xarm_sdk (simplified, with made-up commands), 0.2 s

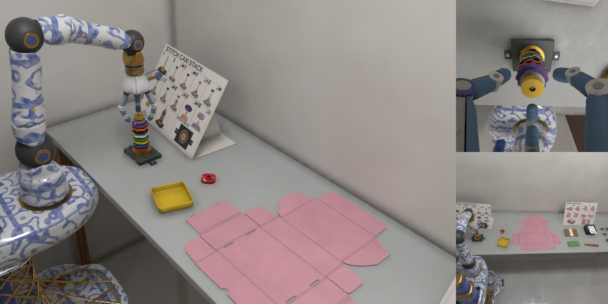R 411 16 943, 0 0 -100, -45 -89 0, 64, tips 0 -40 147, 35 20 146, -34 20 146. Base. Camera -244 -1294 1719, 52 66 -54, 79 -61 2
arm.set_servo_cartesian([411.4, 15.6, 942.8, 179.9, 0.1, -26.7])
arm.set_gripper_position(382)
arm.move_thumb(0.0, -40.1, 146.6)
arm.move_index(35.1, 19.6, 146.5)
arm.move_middle(-34.1, 20.1, 146.4)
base.move(0.0, 0.0, 0.0)

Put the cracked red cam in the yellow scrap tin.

arm.set_servo_cartesian([412.0, 14.4, 957.6, 179.9, 0.1, -26.2])
arm.set_gripper_position(386)
arm.move_thumb(0.0, -40.4, 146.6)
arm.move_index(35.5, 19.7, 146.4)
arm.move_middle(-34.6, 20.2, 146.3)
